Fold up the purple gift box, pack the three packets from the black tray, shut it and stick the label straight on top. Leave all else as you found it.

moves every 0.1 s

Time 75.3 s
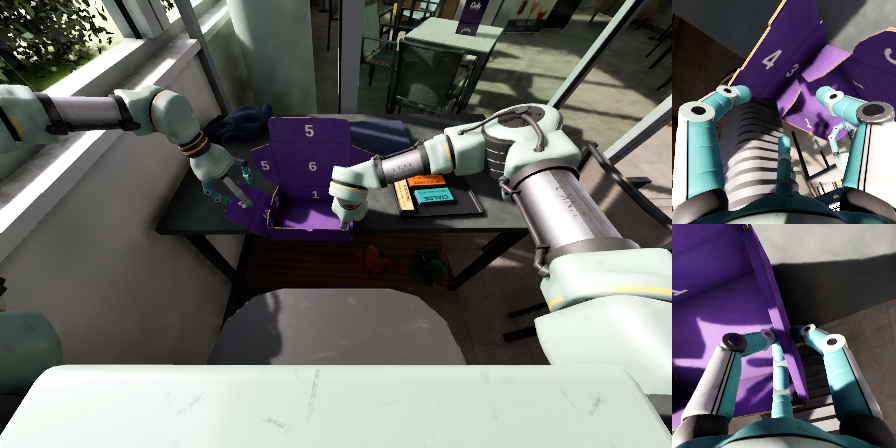C554 R510636358506594535562524425006t500490646i511509648m492499641e570551328 L431612360530596500538488592081t500549646i543476647m458476647e379532303

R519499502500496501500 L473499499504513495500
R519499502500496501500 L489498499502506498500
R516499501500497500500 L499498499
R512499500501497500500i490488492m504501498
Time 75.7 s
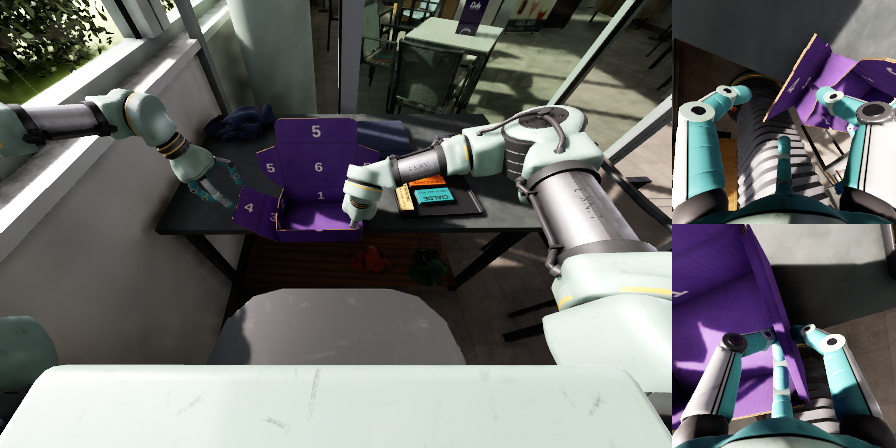C554 R516636359504594535565524428006t500490646i511509648m492499641e577551326 L424612360534594499548483586081t500549646i543476647m458476647e375534299

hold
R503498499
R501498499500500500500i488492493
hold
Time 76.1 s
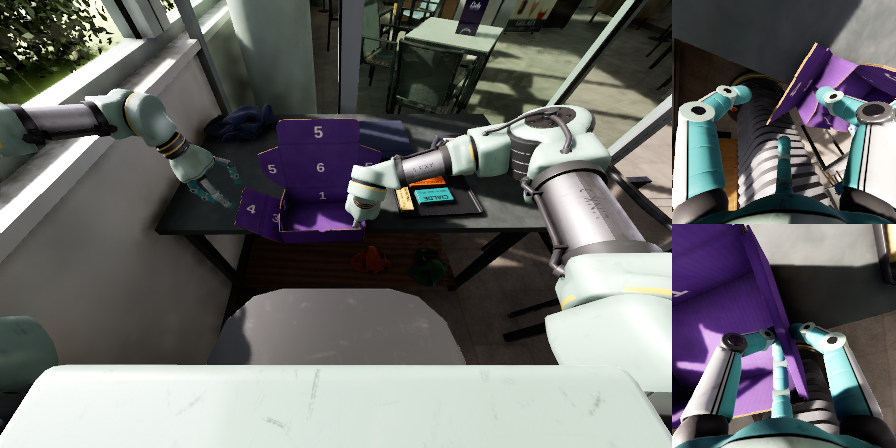C554 R518636359503593535567524429006t500489646i513507647m492499641e578551325 L424612360534594500548483586081t500549646i543476647m458476647e375534299

hold
hold
hold
R502499499i487493493m505500498 L502498499
hold
L502498499
L502498499
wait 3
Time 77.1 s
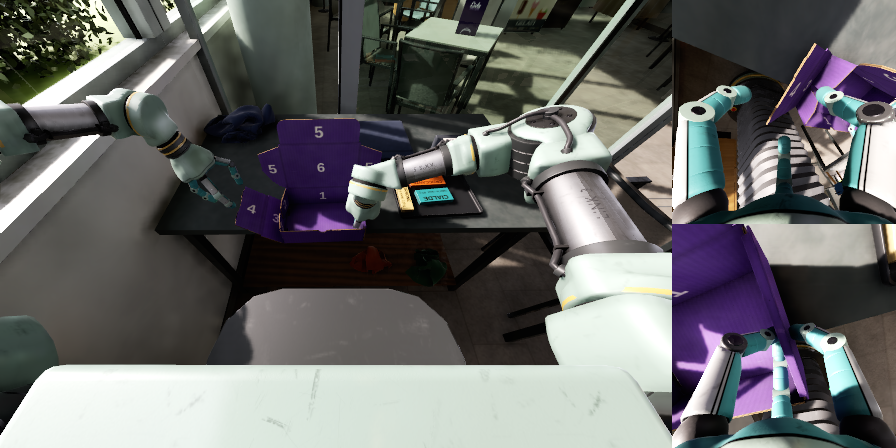C554 R518636359503593535567524429006t500490646i512507647m492499641e578551325 L424612361534594500548483586081t500549646i543476647m458476647e375534300

L487518499500499501500
L473537499500499502500
Ri486493492m504500498 L467551499500498503500
L473551499e502525506
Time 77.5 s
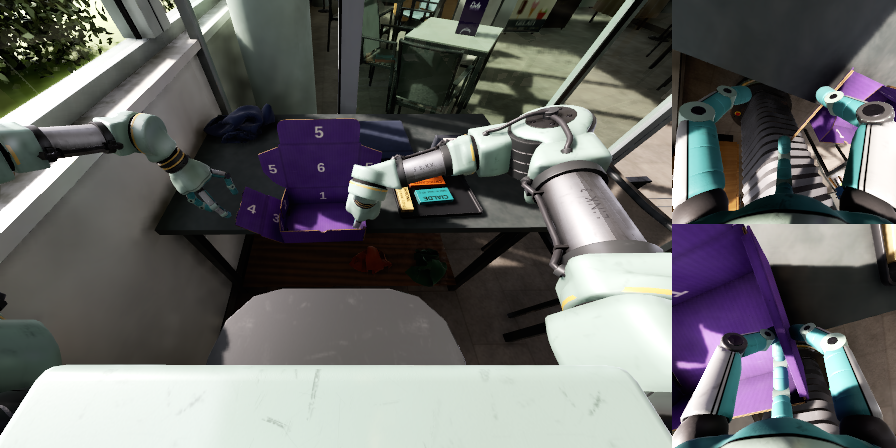C554 R518636359504593535566524429006t500490646i512507647m492499641e578551325 L416625361532595500547484587081t500549646i543476647m458476647e374540300

L492545499500498501500e506524509
L510537499500499498500e508523510
L522522500501499489500e505527507
Rt500505498i485493492m505499498 L525508500501500480500
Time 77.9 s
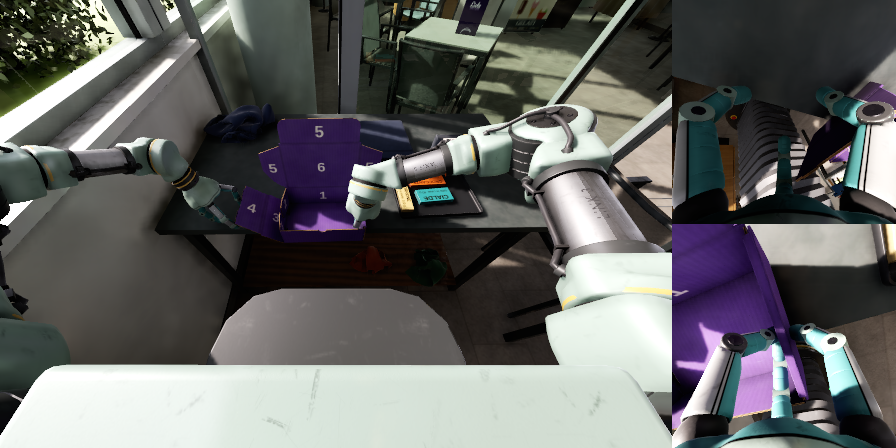C554 R518636359503593535567524429006t500490646i512507647m491499641e578550325 L418637361538592500545481588081t500549646i543476647m458476647e376548302

Rt500504498i486494493m504500498 L524496499501500470500
L523489499502500465500
Rt500506497i485493491m506499497 L523485499502499465500
Rt500504498i486494492m504500498 L525482500502499468500
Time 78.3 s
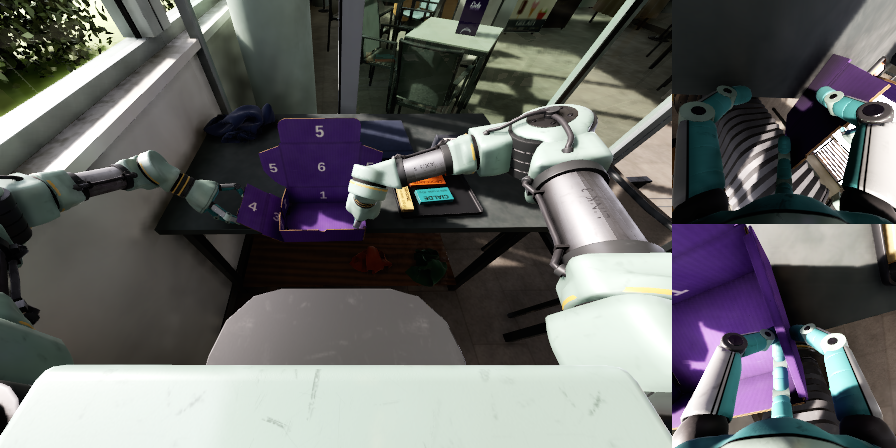C554 R518636359504593535567524429006t500490646i512508647m491499641e579550325 L428633361572570501533465587081t500549646i543476647m458476647e374559298

L527480500501500476500
Rt500505498i486493492m505499498 L530478501501500484500
Rt500506497i484492491m507498496 L533478500501500492500
Rt500507497i483491490m508497495 L535479500
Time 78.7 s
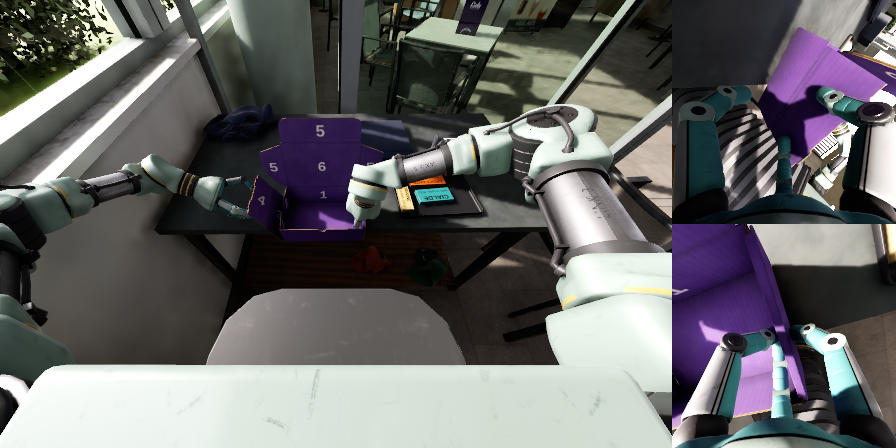C554 R518636359503593535567524429006t500490646i511508647m492499641e579550325 L438626362584555501526458587081t500549646i543476647m458476647e374564298

Ri482491489m509496495 L536482500500500502500
L537485500500499505500
L539489499501499507500e509484513
L539493499502498510500
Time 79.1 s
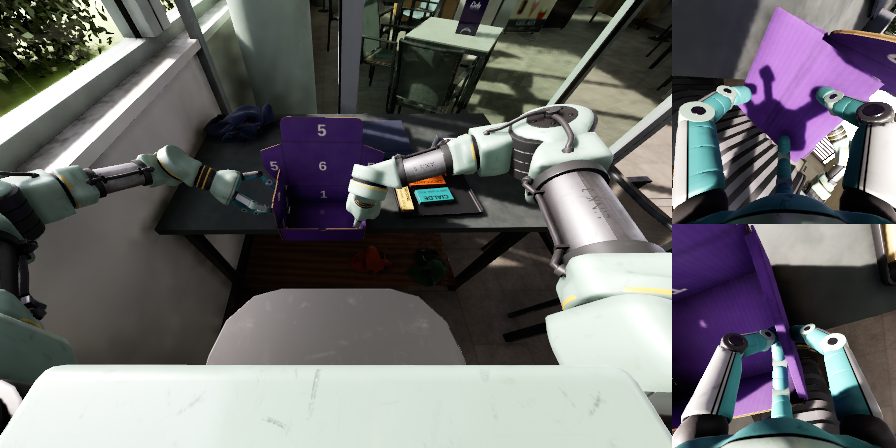C554 R518636359504593535567524429005t500490646i511508647m492498641e578550325 L451621362580560503527459587081t500549646i543476647m458476647e375560300

L537498499502497516500
Rm506503499 L534503499503496523500m499500500
L531507499504496530500m498500500
L526511499504496535500
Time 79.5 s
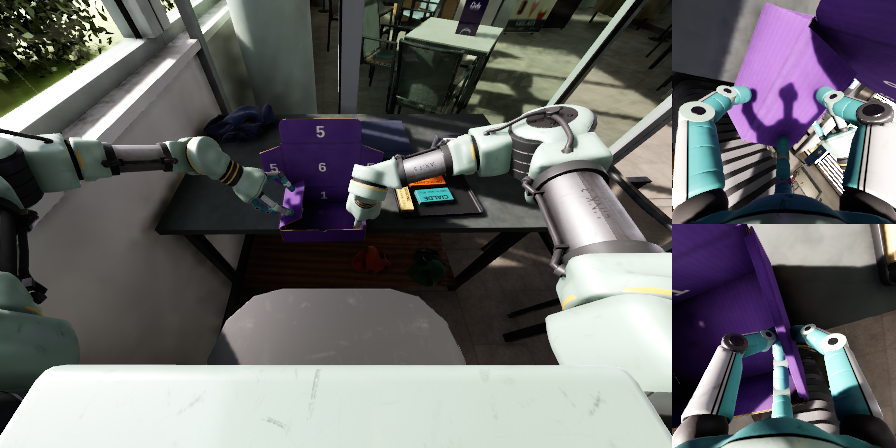C554 R518636359504593535567524429005t500491646i511509647m492499641e579550325 L462624362560579508535465587081t500548646i543476647m459475646e383547308

Ri481490488m506501497 L521513499503497538500m497501500e565445542
L517515499503498539500t500497500i497502500m501502500e571462539
Rt500504498i483491490m504502499 L513515500502499538500t500495500i493504500m506504500e570481534
Rt500505497i482490489m505501499 L509515501501499536500t500488499i485508498m515509498e567494529
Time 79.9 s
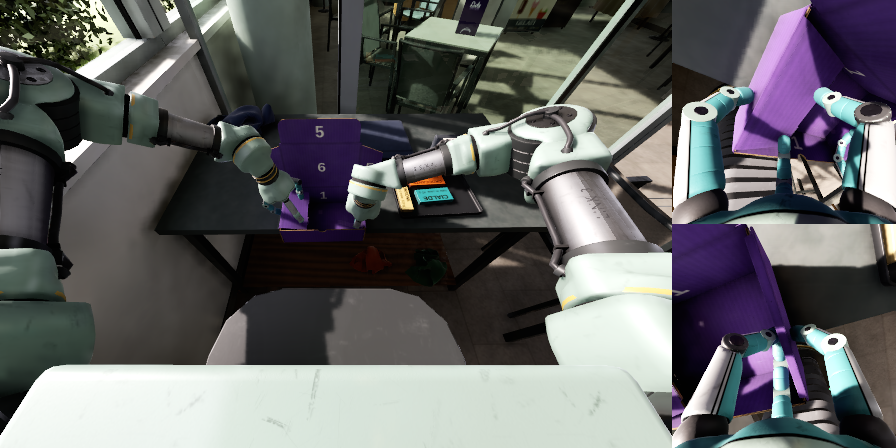C554 R518636359503593535567524429005t500491646i511509647m492499641e578550325 L467630361519598511546481587074t500545646i539478647m461478646e405532321

Rt500506497i481490488m506500498 L504513501501499529500t500479496i475514493m527515493e555503522
Rt500504498i483491490m504501499 L501512500500500523500t500480495i474515491m527514491e542511516
Ri484491491m502502500 L500511498500500517500t500504501i498500500m496495502e530513511
Rt500505498i483490490m504501500 L500510498500500513500t500509504i499499502m488490506e523512508
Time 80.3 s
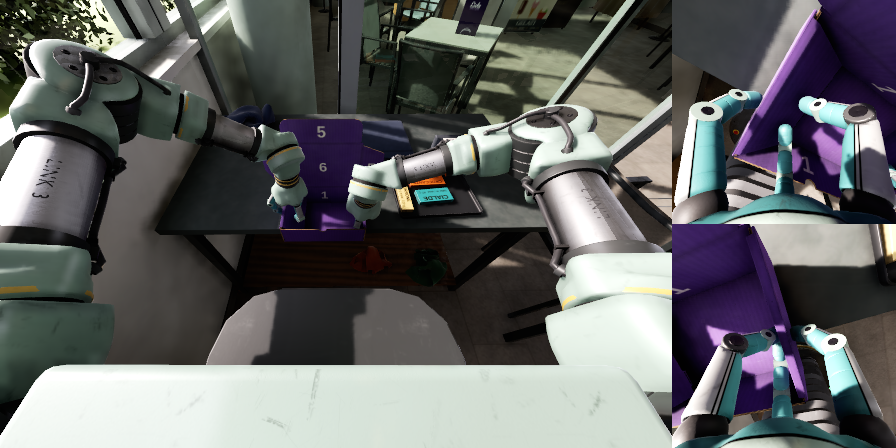C554 R518636359504593535566524429005t500491646i511509647m492500641e578550326 L466633362491599512549494587048t500532645i533482645m477489643e420533327

Rt500506497i481489488m505500498 L499509497500500510500i499498502m484487507e518511506
Rm506499498 L496508497499500508500i500499501m495494503e511511504
L495507496499500506500t500494498i493504498m509503498e506512503
L495505496500500504500t500487496i485509495m519510494e502511502
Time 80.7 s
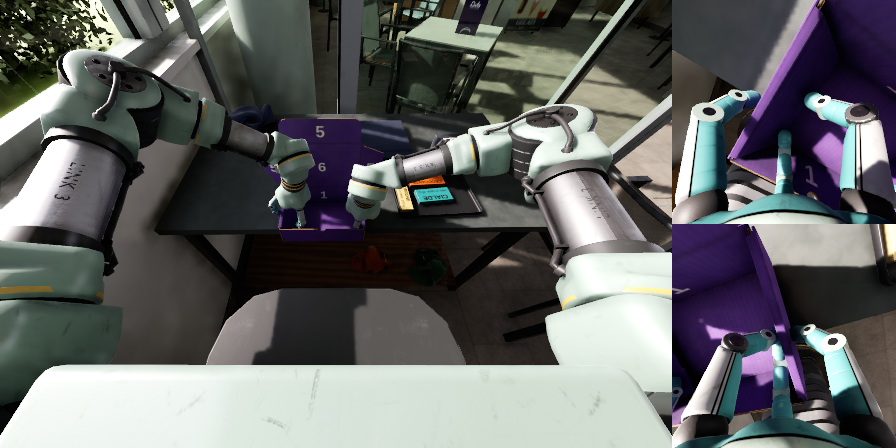C554 R517636359503594535567524429005t500490646i511509647m492499641e578550325 L465636361482598512549499587053t500533646i532482646m470484646e425535329

L494505496t500480493i475514490m529515488e498510501
L495504496t500482493i474514488m527513487e495509500
L497503496t500487494i474513487m520509489e495509500
L498503497t500498499i482508492m508502497
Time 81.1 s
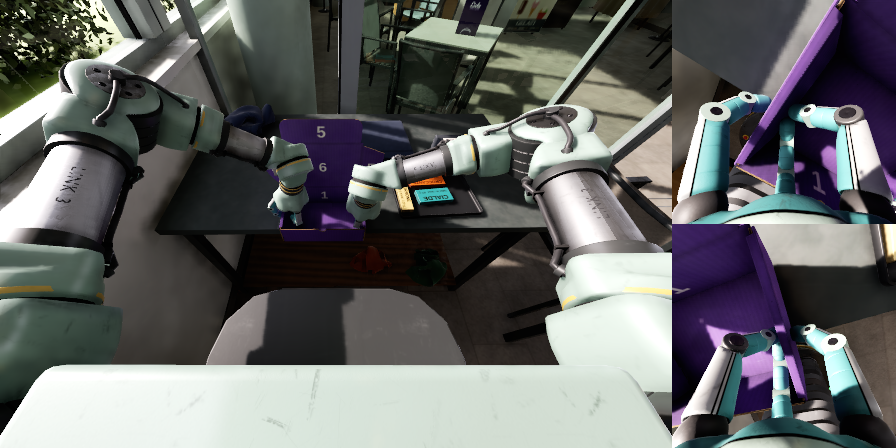C554 R518636359504593535566524429005t500491646i511509647m492499642e578550325 L463637361481597512549499587016t500514639i524490643m492500636e424538329

Ri480489487m505500498 L498504496t500490497i472513487m515504494
L496504496t500489497i471513486m515504494e496509500
L495505495t500488496i470513485m516504493e492511499
L493506494499500499500t500486493i469515482m515503492e492510499
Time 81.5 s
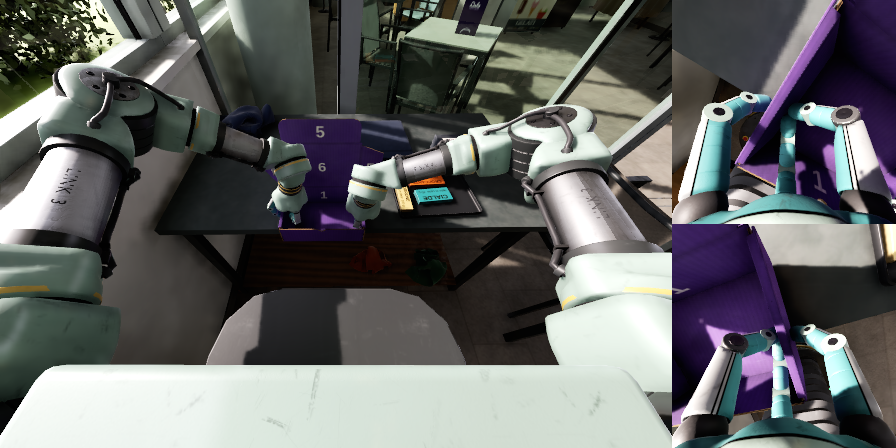C554 R517636359503593535567524429005t500490646i511509647m492499641e577550326 L462637361482597513550497587014t500514641i523490644m495503637e421539329

L492507494499500498500i469515482
L492508493
L491507493500499499500
Rm504499498 L491506493500499499500
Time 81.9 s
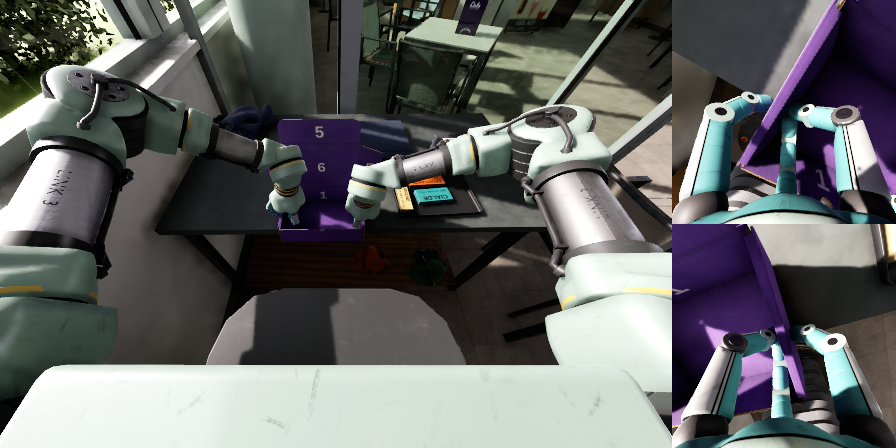C554 R517636359503593535567525430005t500490646i511508647m492498641e577550326 L461637360484598515551495586014t500514641i522491644m494504637e418539328

L491504494500499498500
L492502495500499498500
L492500495501498497500
L493498496501498497500
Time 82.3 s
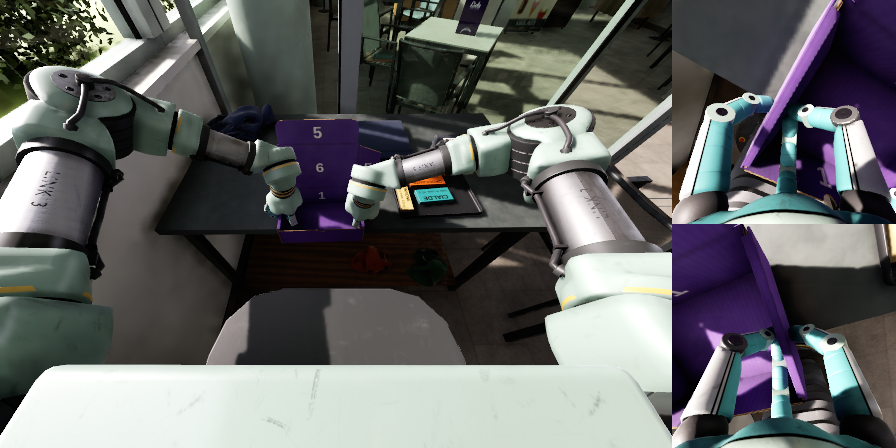C554 R517636359503593535567525430006t500489646i511507646m491498641e578550325 L461637359488598516551492586013t500514641i521491644m494504637e415539327

L494497497501498498500m516501490
hold
L496498499
hold
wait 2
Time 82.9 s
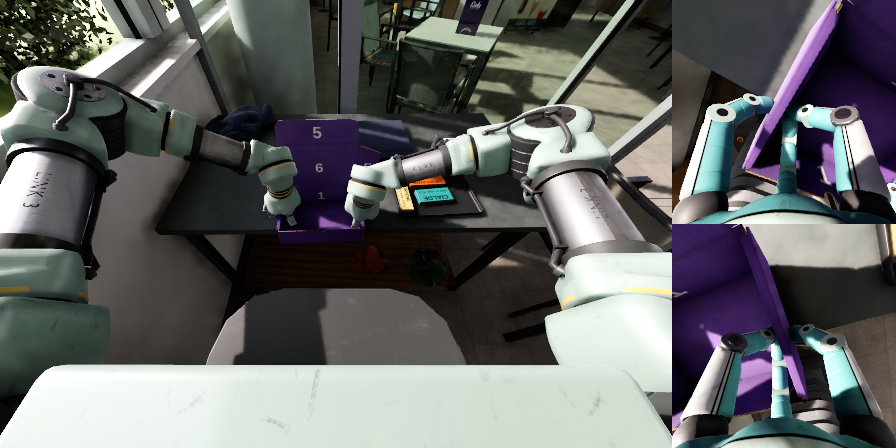C554 R517636359503593535567525430006t500489646i511507646m491497641e578550325 L460636358490598517551490586013t500513641i520491644m494504637e413538326

L496497499t500487493i473514484
L496496499
Rt499508496i481491488m504500499 L496495499
L497495499t500484492i472515483m520503488
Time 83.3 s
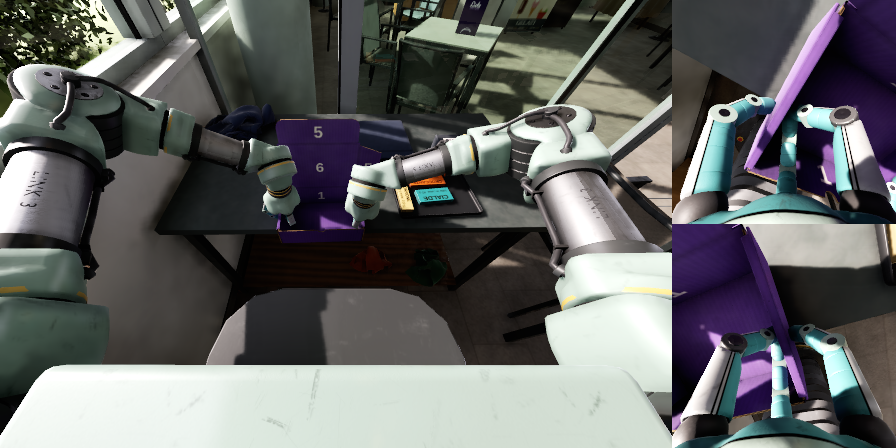C554 R517636359503593535567525430006t500489646i511507647m491497641e578550325 L460635358490598517550491586011t500513641i518492644m494504638e412538325

hold
Lt500483491m521504486
Lt500483490i473515482m522505485
Lt500482490m522506485
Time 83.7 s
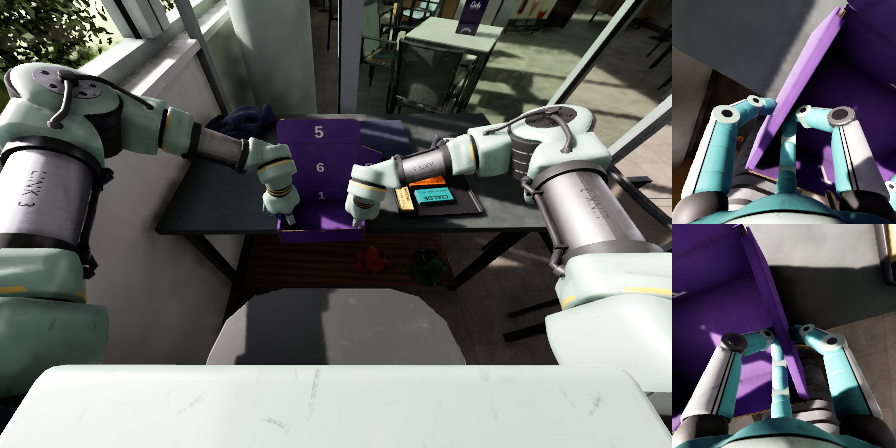C554 R517636359503593535567525430006t500489646i511507647m491498641e578550325 L460635358490598517550491586009t500512642i517493644m494504638e412537325

Li473515481
Li473515481m522507484
Lt500482489i472515481m523507483
Lt500486492i478512487m518506488
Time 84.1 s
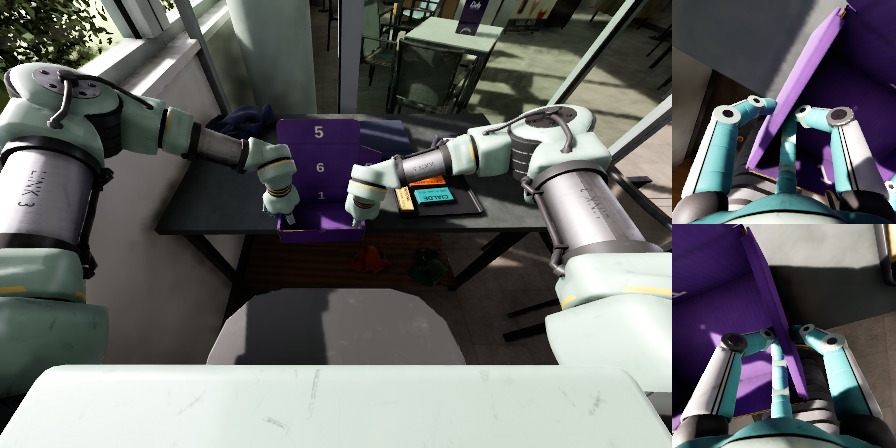C554 R517636359503593535567525430006t500489646i511507647m491498641e578550325 L460635358490598517550491586008t500512643i516493645m494504639e412537325

Lt500495498i492504497m506502497
Lt500501500i501500500m499500500
Lt500502500i502499500m498499500
Ri482491489m503499499 Lt500503499i503498499m497498500
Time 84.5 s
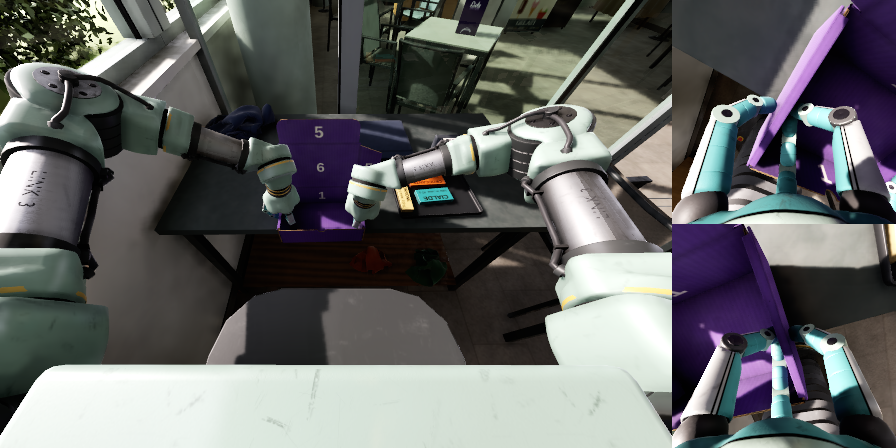C554 R517636359503593535567524430006t500489646i511507647m491498641e578550325 L460635358489598517550491586013t500515644i518492645m492503639e412537325

Lt500502499m497498500
hold
Rt499507496i481490487m508503497 Li499500500m498498500
Lm499499500
Lt500498499m500499500
hold
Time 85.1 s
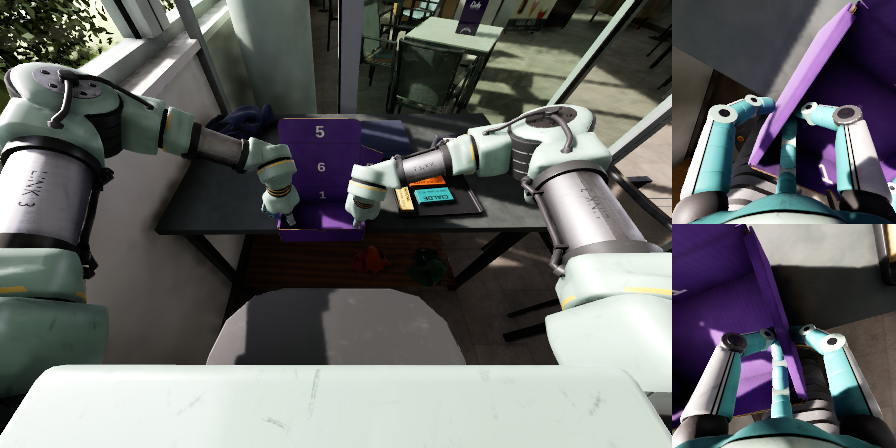C554 R517636359503593535567524430005t500489646i510508646m492498641e578550325 L460635358489598517550491586017t500518643i519491645m490501639e412537325

Rt499507497i481490488m506502498
hold
Lt500497499
L499500499m501500501
L499504499
Rt499507497i482490488m505501499 L499510499
L499513499
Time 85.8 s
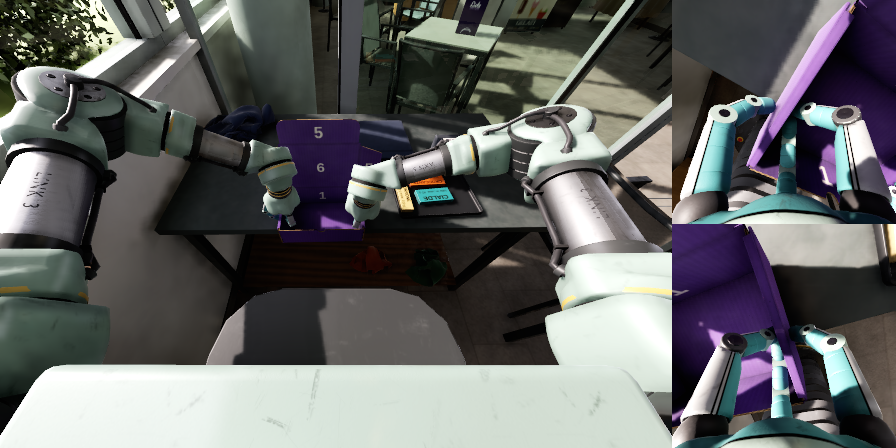C554 R517636359503593535567524430006t500489646i510508646m492498642e578550325 L460637359489598517550491586016t500517643i519491645m490502640e412538326

L499514498t500506504i499499502m497491507
L498513498500500500500t500508504
L498510498i498500502m500493505
Rt499508496m505500498 L498506499i496501501m505496502
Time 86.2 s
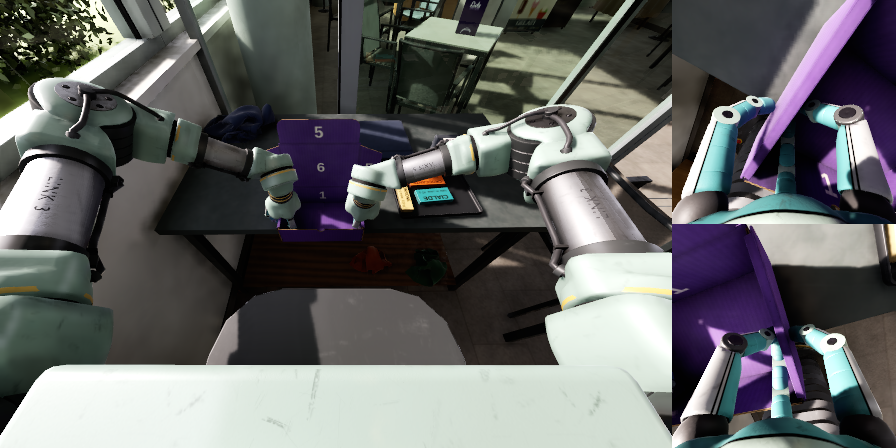C554 R517636359503593535567524430006t500489646i510507646m491498642e578550325 L460641359490598517550490586023t500524647i518490647m485498646e413542326

Li495502500m507497500
Li499500499m508498500
Lm509498499
Lm509499499
Lm509498499
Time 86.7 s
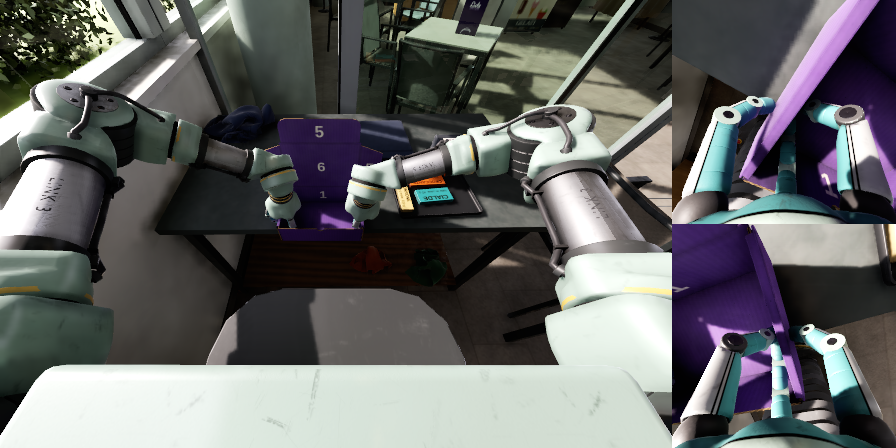C554 R517636359503593535567524430006t500489646i510507646m491497642e578550326 L460641359490598517550490586022t500524647i518490647m487500647e413542326

Rt499508496i483490489m504500499 L498499498t500495498i493504497m511499496
L498497498t500484493i480511489m523505486
L498495498t500476488i470517479m533511475
L498494498t500477487i467517475m534511471
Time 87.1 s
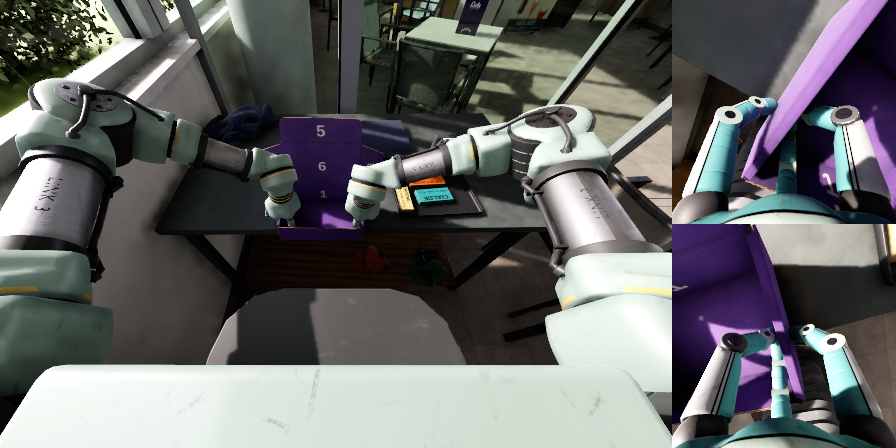C554 R517636359503594535567524430006t500489646i510508646m491497642e578550325 L459640358489598517550491586007t500514642i513494645m495504643e413542326

Rt499508496i482489488m508503497 L501494499t500482490i470515477m529510476
Rt499508496 L501495499i471515478
Rt499508496 L500496499
Rt499506497i485490490m504503499 L500497499
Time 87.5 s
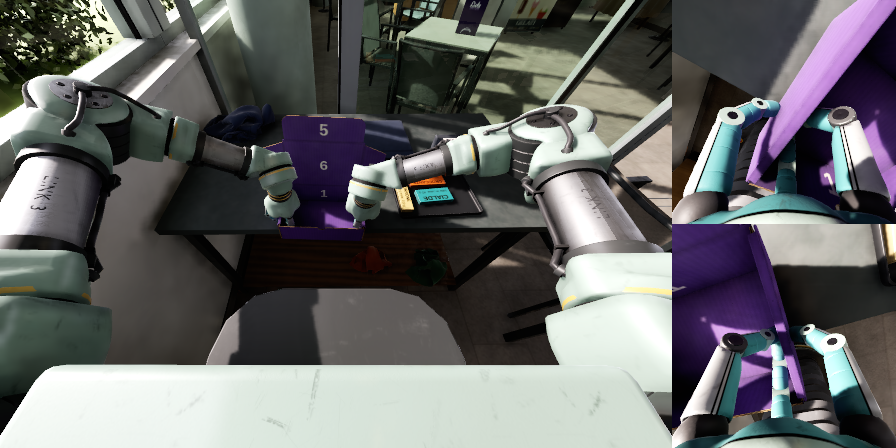C554 R518636359503593535567524429005t500490646i510508646m492498641e578550325 L459639358489598517550491586005t500513642i512494644m495504643e412541326

Rt499504498i487492492m502504500
Rt499505498
Rt499505498
Rt499505498m502503501
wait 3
L499499499
hold
Rt499505497i488491492m501502500
Rt499506496i486490491m502501499
Rt499508496i484490490m503500499
Rt499506498i488492493m501502501
Rt499506498i487491492
Rt499508496i484490490m503500499 B503500500
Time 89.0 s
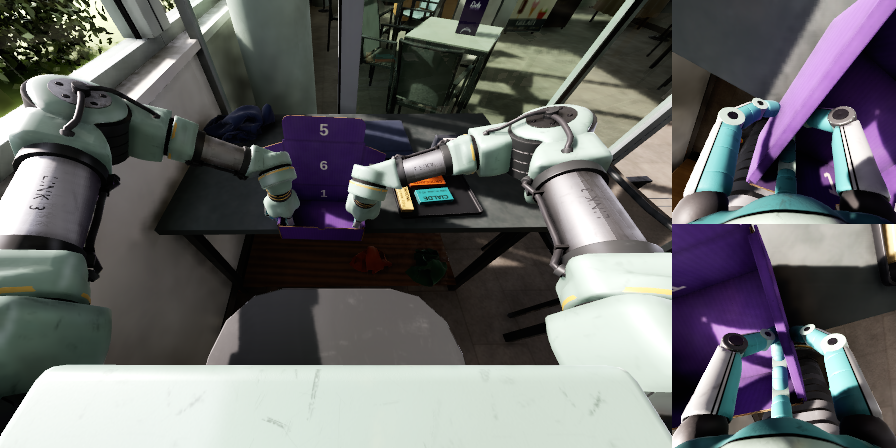C554 R517636359503593535567524429006t500490646i511508647m491498642e578550325 L459639358489598517550491586006t500513642i512494644m495504643e412541326

Rt499509495i483489489m504499498 B512500500
Rt499508496 B525500500
Rt499508496 B534500500
Rt499508496i482488488m508503497 B537500499
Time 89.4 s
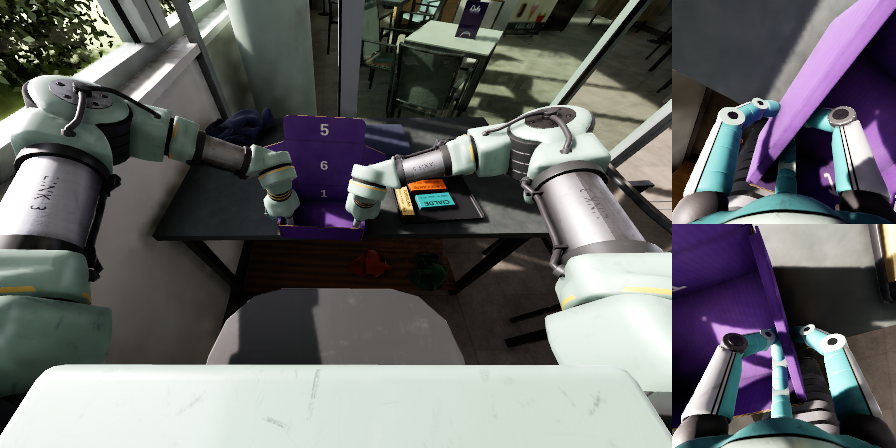C554 R517636360503593536567525430006t500490646i510508647m491498642e578551328 L459639360489598517550490586006t500513642i512494644m495504643e413541328

B534500499
B524500500
B511500500
Rt499507497m507502498
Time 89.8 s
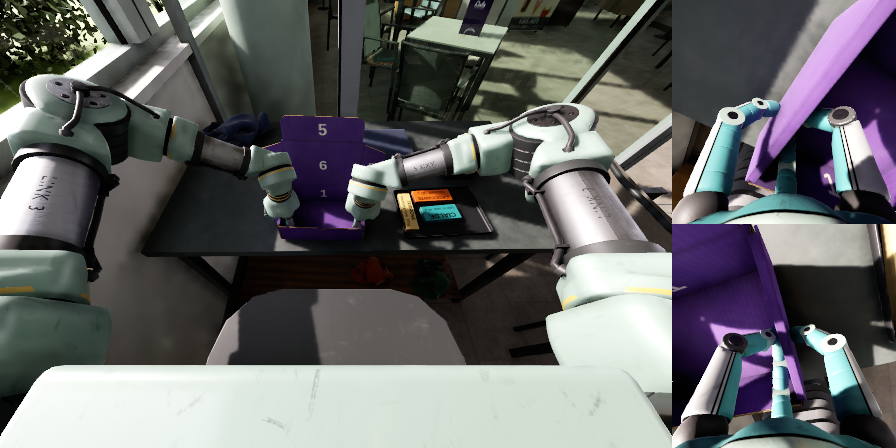C555 R517636357503594535567524429005t500490645i510509646m492499641e578550323 L459640357490598516550491586006t500513642i512494644m495504643e412540323

hold
hold
hold
Rt499507496m506501498
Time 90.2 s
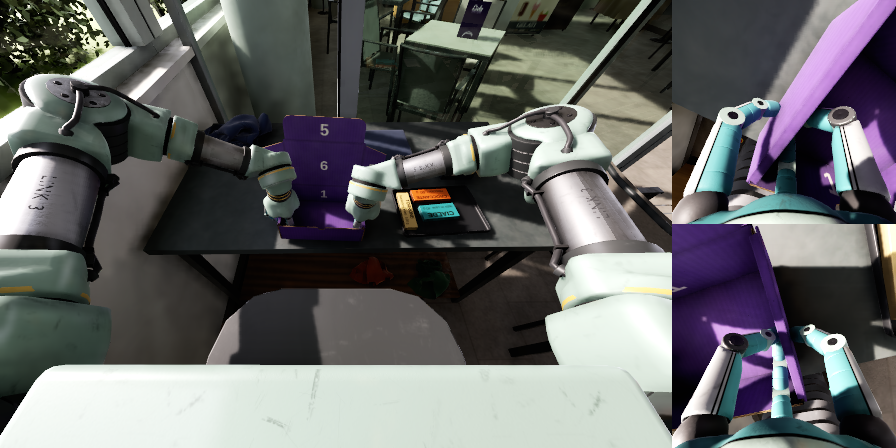C554 R517636359503593536567524430005t500490646i510509646m492499642e578551326 L459639359489598517550490586006t500513642i512494644m495504643e412541327

hold
hold
hold
R500498498t499505497i487490491m504501498 L500498499502502500500t500486492i474514481m527509479
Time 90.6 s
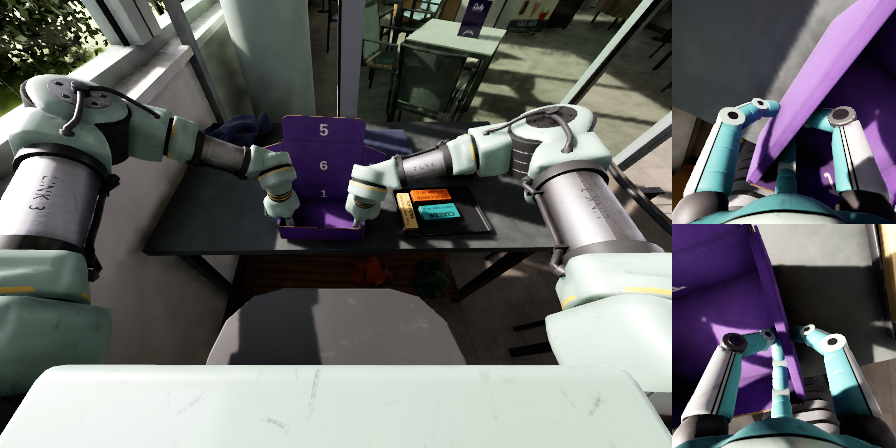C554 R517636359503593535567524429005t500490646i510508646m491498642e578550325 L459639358489598517550491586006t500513642i512494644m495504643e412541326

Rt500502499i495497497m501500499 L500499500504504500500t500489494i477512485m523507483
Rt500499500i500501500m499501500 L500499501506505500500t500491495i480510487m521505486
R500496500500501500500t500498500i501501500m498502501 L500499501506505500500t500493496i482509489m519504488
R500487500496509502500t500497500i502501500m497502501 L500499501506505500500t500494497i484508490m517503489
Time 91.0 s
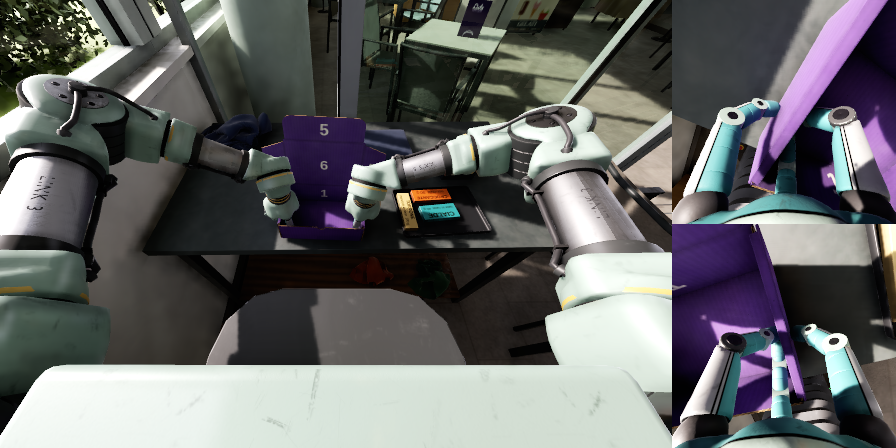C554 R517636359503594535566524429009t500488646i512510647m490499642e578550325 L459639359491597523555486583006t500514643i512494645m495504644e411540325

R500476501492517503500t500496500i503502500m496503501 L500499501506505500500t500495498i485508492m516503491
R502467502486523505500t500485500i511505499m487512503 L500499501506505499500t500499500i491504495m511499495
R501465500481524506500t500477500i517508499m480517503 L500499501506505499500t500499500i491505496m510499496
R495466499478526509500t500473500i522511500m475519503 L499499500506505500500i492505496
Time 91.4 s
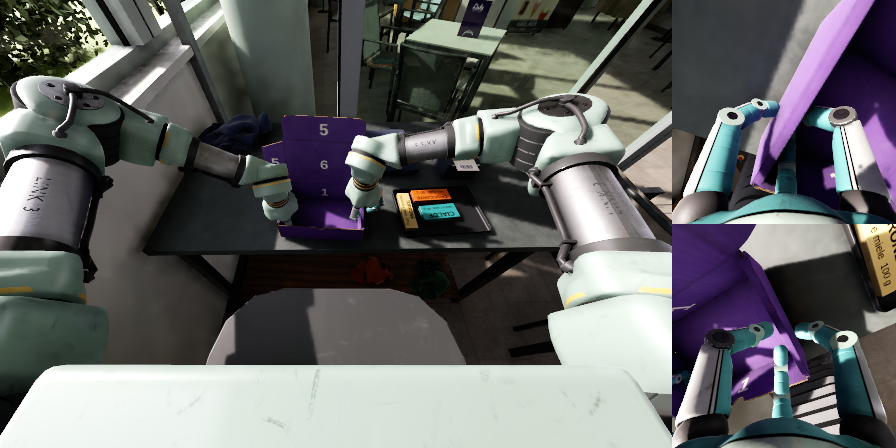C554 R518626359505598520546515413035t500473646i521514646m478509645e578546325 L459639360493595530560480578008t500515644i512493645m495504644e410541325

R485468497479529511500t500478500i521511500m479515502 L500499500506505500500t500499499
R468473498485537513500i514507500m488509501
R453479500491545512500 Li492505496
R442487505495549509500m498502500 Lt500502501i496503498m506497498
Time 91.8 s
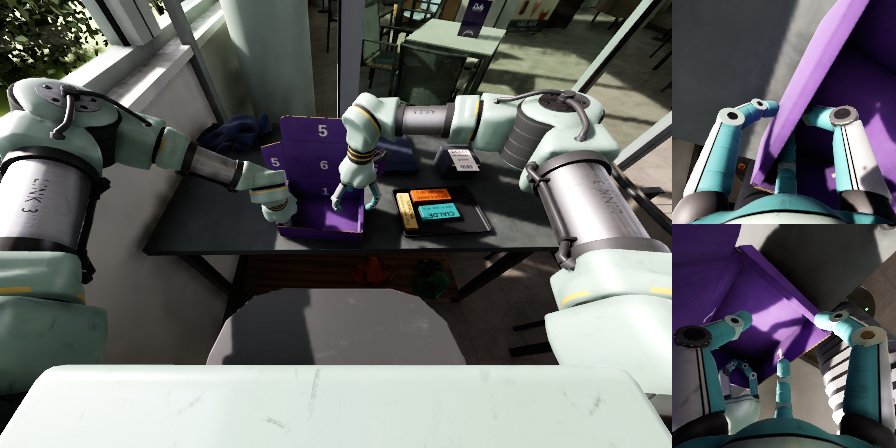C554 R508617358494600500503500400079t500452646i541524646m459523647e574546326 L459639360495593535563476574008t500515643i512493645m495503644e408541324

R439494510496550506500
R440504517497548502500
R443511522497544499500 Lt500499500i494504497m508498497
R450515521497534498500 Lt500498499i493505496m509499496
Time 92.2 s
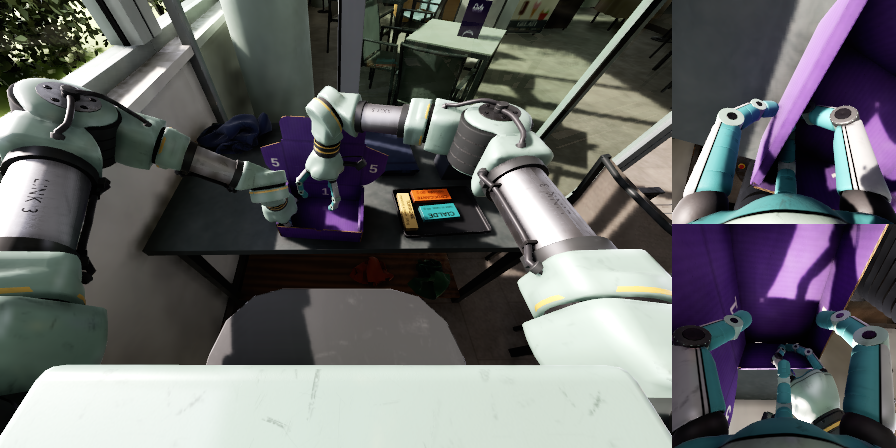C554 R487617365490599500447495416081t500451646i542524646m458524646e554551329 L459639360495594535563476574009t500517644i512492646m494503645e409541324

R457514516498523498500 L500498499t500497499i491506495m510500495
R467512509500512499500 Lt500496498i490507494m512501494
R475509505 Lt500495498i488508493m513501493
R487506502 Lt500498499i491506495m510500495
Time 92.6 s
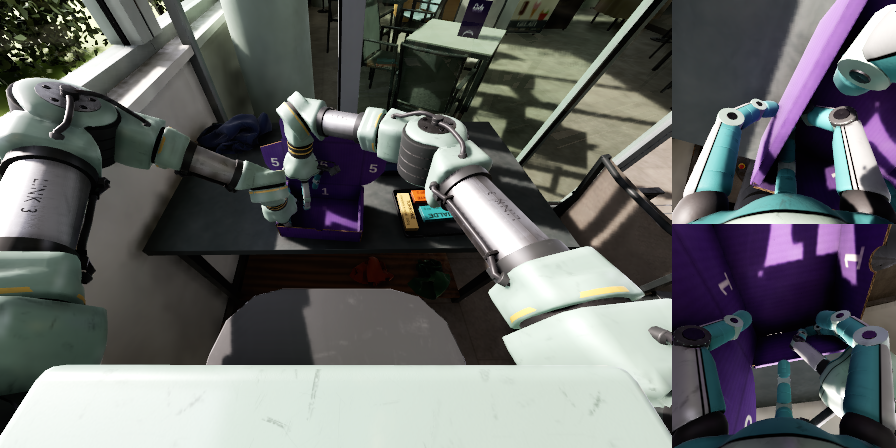C554 R473622370492600500430495429081t500451646i542524646m458524646e535555328 L459639360495594535563476574008t500515644i512492645m495503644e409541324

R495502500t500500501 Lt500505502i499501499m503495500
Lt500501500i494504497m508498497
Lt500495498i488508493m513502493
Lt500493497m514503492
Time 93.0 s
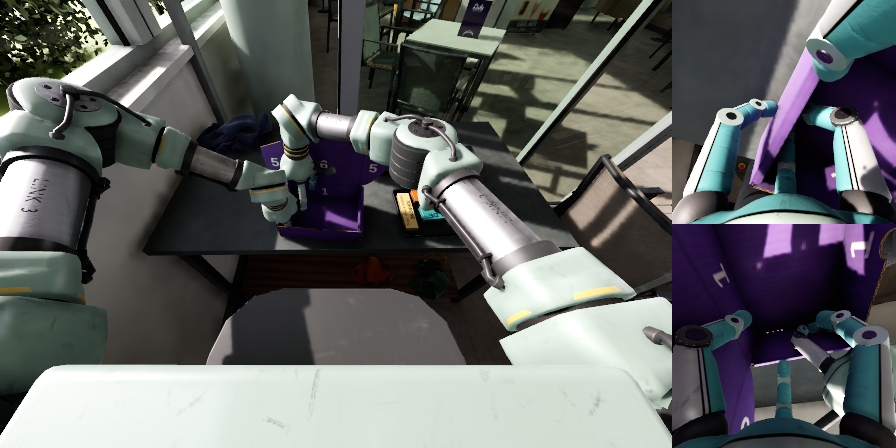C554 R471623370492600501430495429081t500451647i542524646m458524646e533556327 L459639360495594535563476574008t500516644i513492646m495503644e409541324

Lt500494497i486509492m514503492
Lt500495498
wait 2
Rt500500499
hold
L502498499t500496499i488508494m513501494
Lt500495498i487508493m514502493
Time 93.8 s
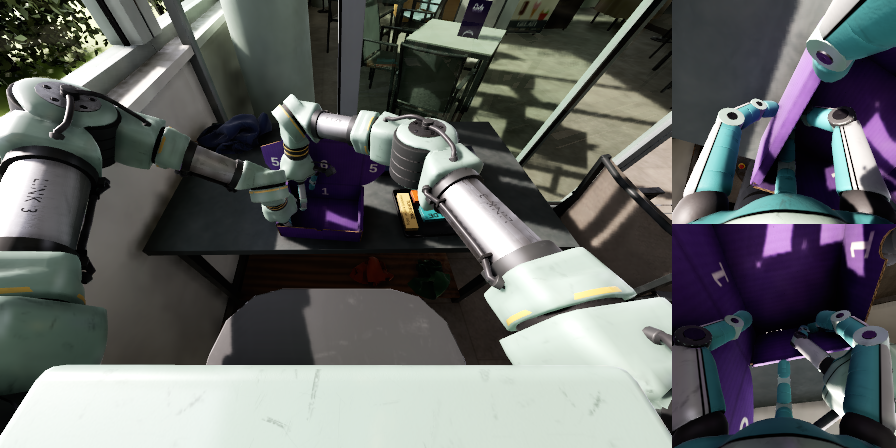C554 R471623370492600501430495429081t500452646i542524646m458524646e533556327 L459639360495594535563476574007t500514644i512492645m495503644e409541324

Lm514502492
Lt500499499i491506495m510500495
Lt500502501i495504498m506498498
hold
Lt500499500i494504497m507498497
Lt500498499i492506496m509499496
Lt500496498i490506494m511500494
Lt500496498i489507494m512501494
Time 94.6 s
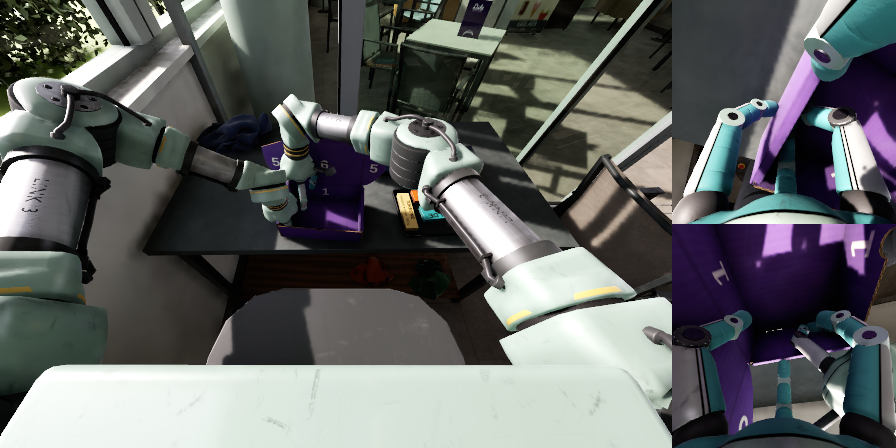C554 R471623370492600501430495429081t500451646i542524646m458524646e533556327 L459639360495594535563476574007t500514644i512492646m495503645e409541324

Lt500495498i488508493m513502493
Lt500494497i486509492m514503492
Lt500497498i490507494m511500494
R501499499500501500500 L501500499t500501500i493505496m508499497
R502500501500503500500 L501502498i495504498m506498498
R502501502500504500500 L501505498i495504497
R502501503500504500500 L501506499t500499500i493505496m508499496
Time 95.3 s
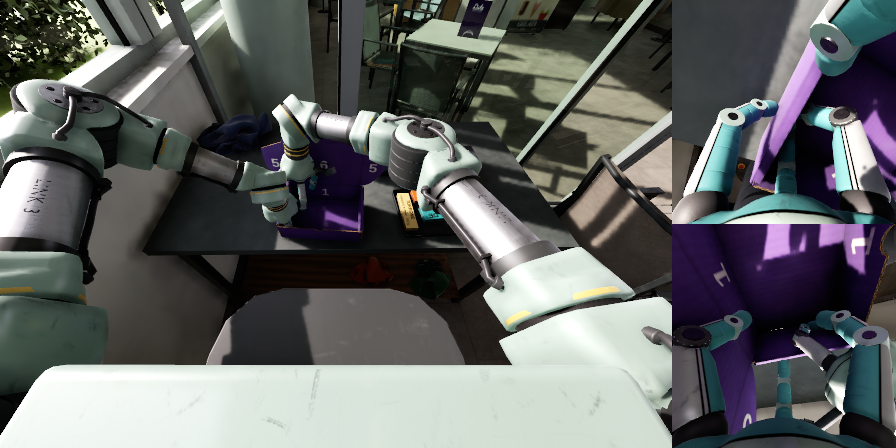C554 R472624371492600501428495431081t500451646i542524646m458524646e532556327 L459640360495594535563476574009t500516644i513492646m495503645e409542324

R502501503500503500500 L501505499t500497499i491506495m510500495
Lt500496498i490507494m511500494
Lt500495498i489508494m512501494
Rt500500501 Lt500495498i487509493m514502493
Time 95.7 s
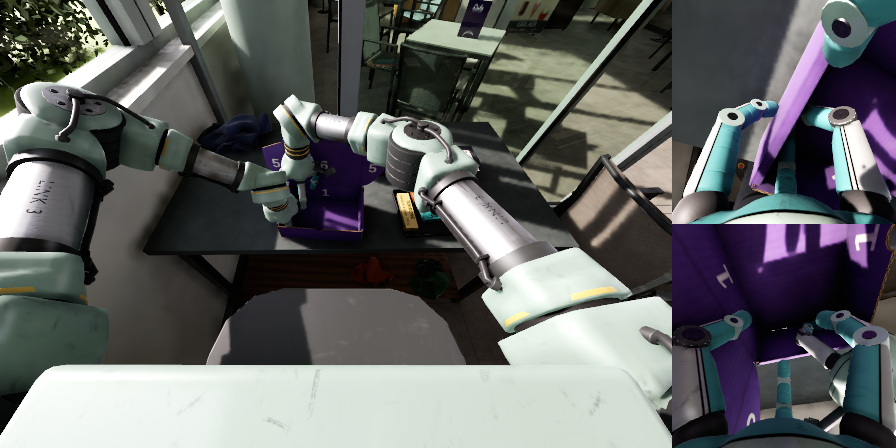C554 R472624372492600501426495432081t500451646i542524646m458524646e531557327 L460641361495594534562476574007t500515644i512492646m495503644e409542325

Lt500498499i490506495m510500495
Lt500503502i497502499m503496500
Lt500503501
hold
